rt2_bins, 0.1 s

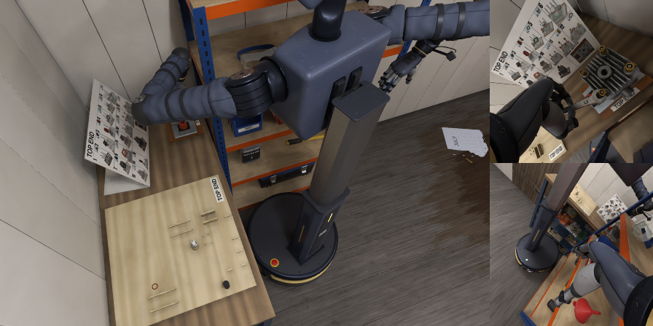R 15 -466 242, 0 0 -100, 13 99 0, 96, tips 15 -12 123, 21 106 124, 4 106 125, -13 107 122, -28 104 102. L 513 266 198, -24 -18 -95, -41 -87 27, 2, tips 16 -34 107, 18 -57 109, 6 -45 63, -10 -43 56, -22 -42 51. Base. Camera -416 558 1135, 47 -30 -83, -58 -81 -4

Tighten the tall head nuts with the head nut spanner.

0 128 128 128 128 128 128 0 128 128 128 128 128 128 128 128 128 128 128 128 128 128 128 128 127 128 128 128 131 255 128 128 128 128 128 128 128 128 128 128 128 128 128 128 128 128 128 128
